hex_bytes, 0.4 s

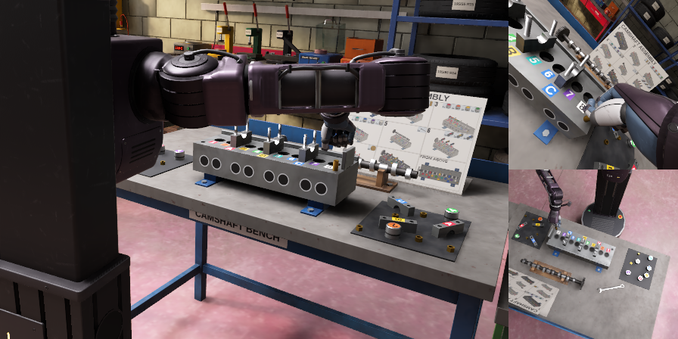R 197 302 1071, 0 100 0, 44 0 90, 0, tips 29 55 86, 17 35 54, 4 34 53, -8 32 49, -19 32 46. Base. Camera 445, 2 31 95, 100 -5 0

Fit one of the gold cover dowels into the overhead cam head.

7FE7FD927800800800FFF800800800800800800800800800800800800800800800800800800
